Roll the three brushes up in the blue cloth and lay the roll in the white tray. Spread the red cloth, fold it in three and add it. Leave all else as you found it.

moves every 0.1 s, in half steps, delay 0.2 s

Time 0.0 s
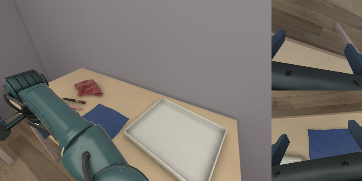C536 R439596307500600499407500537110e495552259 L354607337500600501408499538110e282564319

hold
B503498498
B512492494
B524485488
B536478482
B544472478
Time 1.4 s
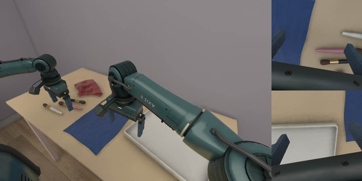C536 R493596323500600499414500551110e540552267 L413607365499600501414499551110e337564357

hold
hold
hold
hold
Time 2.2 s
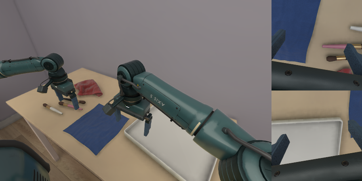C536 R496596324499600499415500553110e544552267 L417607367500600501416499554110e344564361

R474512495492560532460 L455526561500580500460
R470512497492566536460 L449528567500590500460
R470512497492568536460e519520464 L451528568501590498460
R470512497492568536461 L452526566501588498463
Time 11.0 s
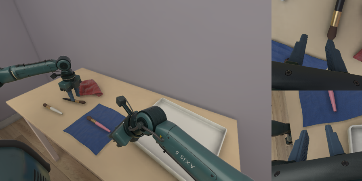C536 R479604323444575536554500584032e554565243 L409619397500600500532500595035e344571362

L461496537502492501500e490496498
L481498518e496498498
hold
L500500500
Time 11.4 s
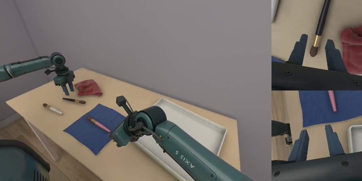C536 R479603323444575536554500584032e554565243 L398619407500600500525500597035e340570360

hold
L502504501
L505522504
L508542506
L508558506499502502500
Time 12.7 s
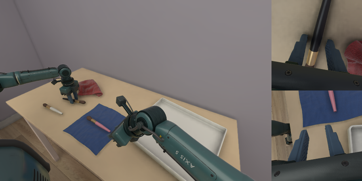C536 R479603323444575536554500584032e554565243 L400637408500600500526500597035e343576361

hold
hold
hold
hold
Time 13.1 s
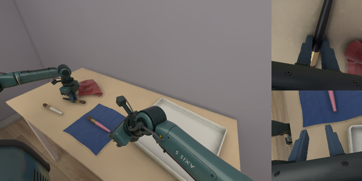C536 R479603323444575536554500584032e554565243 L400637409500600500526500597017e343576361

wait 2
L500476500
L503452497
L515438483501502498500
L528442467500506500500e501476503
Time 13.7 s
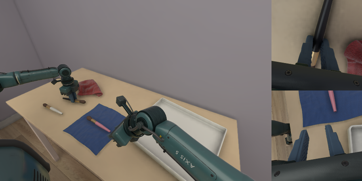C536 R479604323444575536554500584032e554565243 L400635409500600500526500596016e343575361

L548462443500510500500
L566484424498512499500
L573496413498514499500
L575500409498516499500
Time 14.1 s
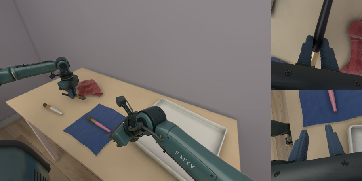C536 R479604323444575536554500584032e554565243 L406624401500600501530499595016e343572361

L576502407498516499500
L578502408498516499500e550496521
L575502409498516499500
L574500411500514500500
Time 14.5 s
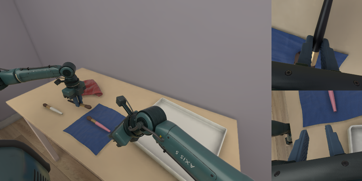C536 R479603323444575536554500584032e554565243 L422623382500600500541500591016e349573364

L574504411500514500500
L566510418498514499500
L543534445499510497500
L521556472
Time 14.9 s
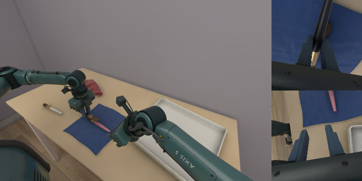C536 R479604323444575536554500584032e554565243 L439624362500600501551500586016e364573369

L506558492
L500542500500500500510e503510499
L499522502500500500508e500500500
Le500500500
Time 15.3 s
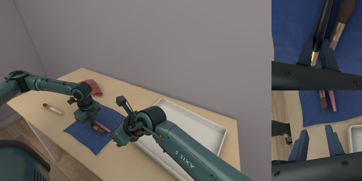C536 R479604323444575536554500584032e554565243 L445633354501600500555500584016e371578370

L500500500
hold
hold
hold
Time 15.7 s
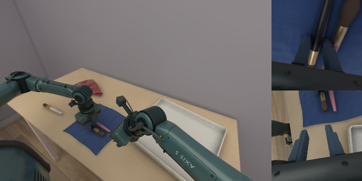C536 R479604323444575536554500584032e554565243 L445636354501600500555500584024e371578370

hold
L500478500
L497456501
L486442507499500502500
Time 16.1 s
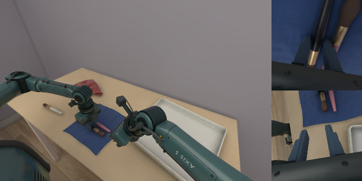C536 R479603323444575536554500584032e554565243 L445636354500600500555500584024e371578370

L469440514499500502510
L445454528
L423474537500496500500
L410488542
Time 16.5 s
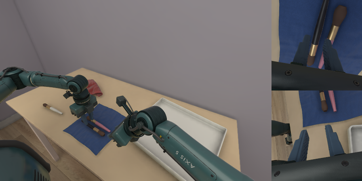C536 R479604323444575536554500584032e554565243 L440624356500600500555500584030e368573369

L401494547500496500500
L401496547500496500500e405492458
L402496545501496503500
L401494547501496503500
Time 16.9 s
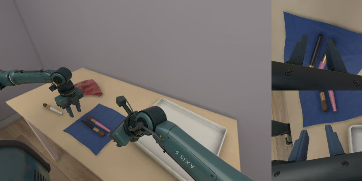C536 R479603323444575536554500584032e554565243 L420621366501600500552500585034e348572363

L403494548500494500500
L401496547500494500500
L403496543
L409494544502496501500
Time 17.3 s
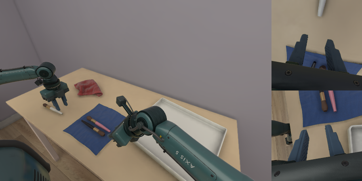C536 R479604323444575536554500584032e554565243 L398620376500600500549500587034e330571352

L417494541
L433498531499496502500
L453498520
L477498511
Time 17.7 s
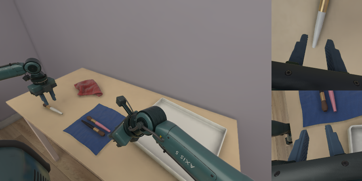C536 R479603323444575536554500584032e554565243 L379619385500600500547500588034e319570342

L494500504502500501500
hold
hold
L501522503500498500500
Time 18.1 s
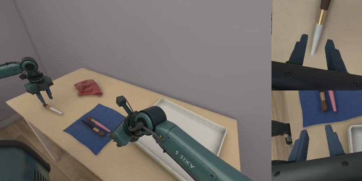C536 R479604323444575536554500584032e554565243 L375619387500600500546500589034e317570339

L501544507
L501560507
L500564504
L499558502
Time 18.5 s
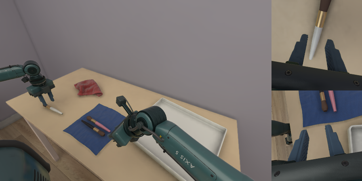C536 R479603323444575536554500584032e554565243 L375625388500600500545500589034e318571340

L499546502
L500524500
hold
L500500500
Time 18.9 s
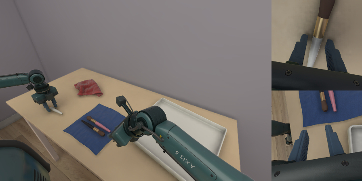C536 R479603323444575536554500584032e554565243 L375636388500600500545500589034e318572340

L500500500500498500474
L500500500
L500500500500500500500
hold
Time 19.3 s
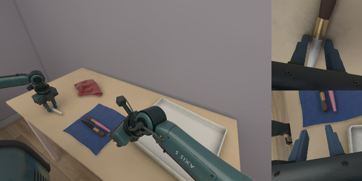C536 R479603323444575536554500584032e554565243 L375637388500600500544500590026e318572340

hold
hold
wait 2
L500476500
L503454497
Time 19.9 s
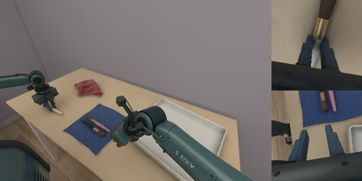C536 R479604323444575536554500584032e554565243 L375637388500600500545500589016e318572340

L518442490
L533442480500502500500
L560460466500504500500
L580482451500504500500e528496535
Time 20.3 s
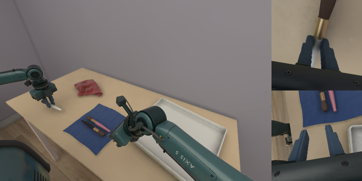C536 R479603323444575536554500584032e554565243 L378627387500600500545500589016e318571340

L589496444498504499500e538496542
Re501498498 L597500441498506499500e548498549
L596502441498506499500e559502554
L596500441500504500500
